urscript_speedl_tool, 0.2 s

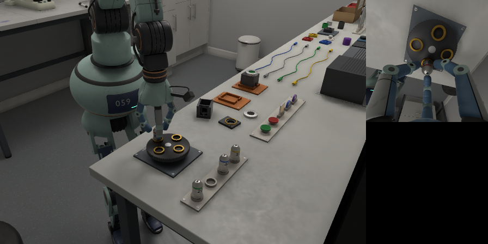R -68 457 701, 0 100 -1, -76 0 -65, 33, tips 0 -24 146, 22 11 147, -21 13 146. Base. Camera 529, 0 53 85, 100 0 0

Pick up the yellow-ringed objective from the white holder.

speedl(in_tool([0.004, -0.003, -0.040, 0.00, 0.00, -0.11]), a=5)
rq_move(194)
set_thumb([0.000, 0.000, 0.000])
set_index([-0.002, 0.006, -0.002])
set_middle([0.000, 0.000, 0.000])
set_base([0.000, 0.000, 0.00])
